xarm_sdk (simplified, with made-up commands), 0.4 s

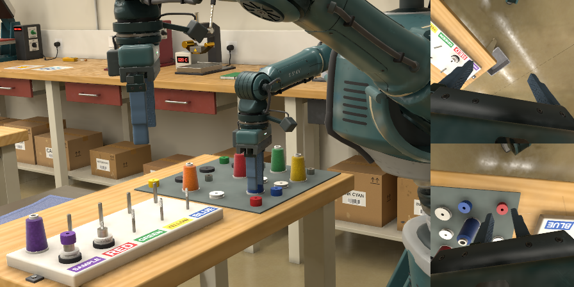R 269 -348 53, 1 1 -100, 35 94 1, 35. L 448 130 280, 0 0 -100, 0 100 0, 110. Base. Camera 339 1143 479, 1 -98 -22, -100 0 -5
right.set_servo_cartesian([268.9, -348.3, 53.2, 179.2, 0.3, 159.7])
right.set_gripper_position(274)
left.set_servo_cartesian([448.2, 129.7, 279.8, -180.0, 0.0, -180.0])
left.set_gripper_position(850)
base.move(0.0, 0.0, 0.0)

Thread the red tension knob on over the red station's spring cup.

right.set_servo_cartesian([269.4, -347.6, 46.8, 179.4, 0.3, 160.0])
left.set_servo_cartesian([448.0, 129.6, 279.8, -180.0, 0.0, -180.0])
